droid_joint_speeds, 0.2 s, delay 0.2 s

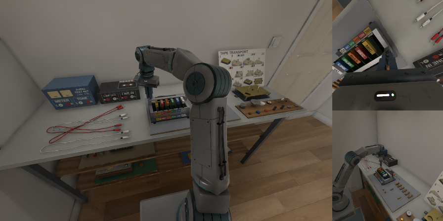R joints 13 28 40 75 -18 84 -128, 586 118 125, -1 0 -100, 45 89 -1, 8. Torso joints 332. Base. Camera 7 134 503, 75 -14 -65, -19 -98 0

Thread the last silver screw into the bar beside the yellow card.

[0.01, 0.00, 0.00, 0.05, 0.00, -0.05, 0.00, 1.00, 0.000, 0.000, 0.000, 0.00]
